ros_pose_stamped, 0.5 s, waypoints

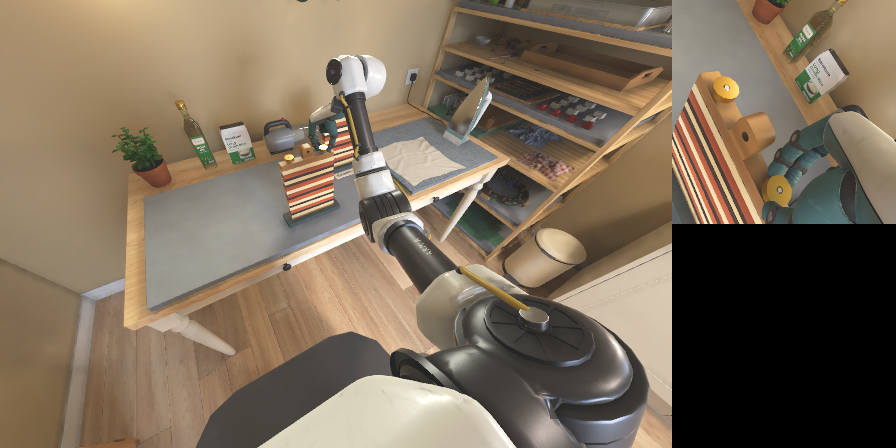R 625 -303 291, 0 0 -100, 83 56 0, 19, tips 15 30 124, 24 64 126, 6 63 125, -9 40 60, -21 39 54. Base. Head -29 49. Camera 81 -41 666, 55 -31 -78, -48 -88 2
pose: {position: {x: 0.6251, y: -0.3030, z: 0.2909}, orientation: {x: -0.469, y: -0.883, z: 0.002, w: 0.000}}
gripper: {position: 0.0189}
thumb: {thumb_x: 0.0150, thumb_y: 0.0297, thumb_z: 0.1241}
index: {index_x: 0.0244, index_y: 0.0636, index_z: 0.1257}
middle: {middle_x: 0.0060, middle_y: 0.0634, middle_z: 0.1253}
ring: {ring_x: -0.0094, ring_y: 0.0399, ring_z: 0.0599}
little: {little_x: -0.0209, little_y: 0.0390, little_z: 0.0539}
base: {forward: 0.0000, left: 0.0000, turn_left: 0.000}
head: {pan: -0.498, tilt: 0.850}

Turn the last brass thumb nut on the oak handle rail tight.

pose: {position: {x: 0.6252, y: -0.3028, z: 0.2908}, orientation: {x: -0.882, y: -0.471, z: 0.001, w: 0.001}}
gripper: {position: 0.0043}
thumb: {thumb_x: 0.0162, thumb_y: 0.0406, thumb_z: 0.1211}
index: {index_x: 0.0227, index_y: 0.0573, index_z: 0.1235}
middle: {middle_x: 0.0056, middle_y: 0.0586, middle_z: 0.1234}
ring: {ring_x: -0.0099, ring_y: 0.0403, ring_z: 0.0573}
little: {little_x: -0.0210, little_y: 0.0404, little_z: 0.0518}
